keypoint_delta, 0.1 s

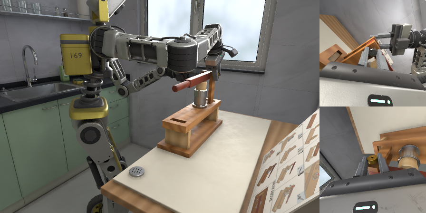R 263 155 929, 28 87 41, -47 50 -73, 29. L 195 158 974, 84 0 -55, -40 -68 -61, 23. Camera 421, 0 31 95, 100 -1 0

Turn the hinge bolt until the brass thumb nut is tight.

R500499500487514480513486521 L499498499509517514492484487
